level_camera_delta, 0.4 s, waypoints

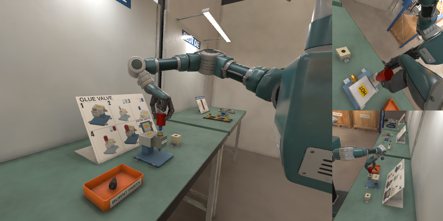R -16 139 618, 0 100 -1, 99 0 -14, 31, tips 15 25 124, 24 71 125, 6 71 125, -10 43 56, -22 42 51. Base. Camera 339, 1 18 98, 100 -5 0

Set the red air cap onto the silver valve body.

R499533499500500500485t504534487i497480494m499483494r500500500l500500500 B500500500
